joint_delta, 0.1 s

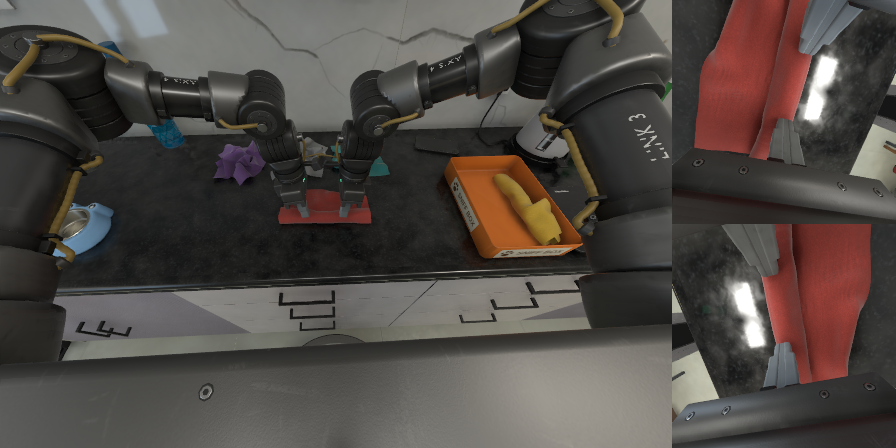R joints 108 8 -120 101 -51 18 94, 480 -44 41, -10 14 -98, 99 0 -10, 0. L joints 100 13 -107 99 -66 14 87, 485 60 41, -10 -14 -99, -99 1 10, 0. Torso joints 687. Base. Head -3 56. Camera 119 -4 521, 56 -3 -83, -5 -100 0

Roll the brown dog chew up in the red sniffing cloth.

R491497496460497556470501 L495492495455494552464500 B500500500
